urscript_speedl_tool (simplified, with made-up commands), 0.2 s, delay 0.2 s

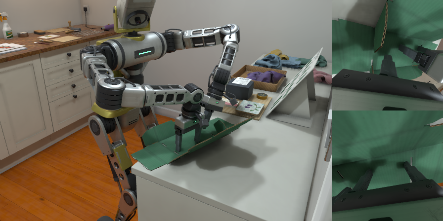R 88 582 931, -4 100 4, -75 0 -66, 89. L 156 553 1023, -32 90 -28, -69 -43 -58, 0. Base. Camera 597, 0 43 90, 100 -1 0

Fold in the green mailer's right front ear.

right: speedl(in_tool([-0.005, 0.000, -0.059, 0.00, 0.00, 0.00]), a=5)
right: rq_move(47)
left: speedl(in_tool([0.000, -0.002, -0.007, 0.08, 0.03, -0.47]), a=5)
left: rq_move(255)
set_base([0.000, 0.000, 0.00])
